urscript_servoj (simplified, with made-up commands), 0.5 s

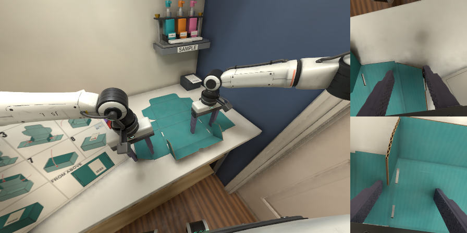R joints 103 36 -118 90 101 -70 34, 507 -204 15, 1 0 -100, -26 97 0, 99. L joints 97 31 -102 114 -89 75 -83, 390 77 40, 3 -8 -100, -27 96 -8, 56. Torso joints 296. Base. Head -9 45. Camera 148 -11 469, 71 -11 -70, -15 -99 0
right: servoj([1.7964, 0.6233, -2.0585, 1.5640, 1.7644, -1.2172, 0.5976])
right: rq_move(58)
left: servoj([1.6879, 0.5487, -1.7820, 1.9896, -1.5523, 1.3145, -1.4399])
left: rq_move(143)
set_torso([0.296])
set_base([0.000, 0.000, 0.0000])
set_head([-0.1520, 0.7788])

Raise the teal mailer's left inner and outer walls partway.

right: servoj([1.7779, 0.6147, -2.0696, 1.5607, 1.7546, -1.2015, 0.6058])
right: rq_move(56)
left: servoj([1.7254, 0.3930, -1.7670, 1.8506, -1.4658, 1.3991, -1.4351])
set_torso([0.294])
set_base([0.000, 0.000, -0.0001])
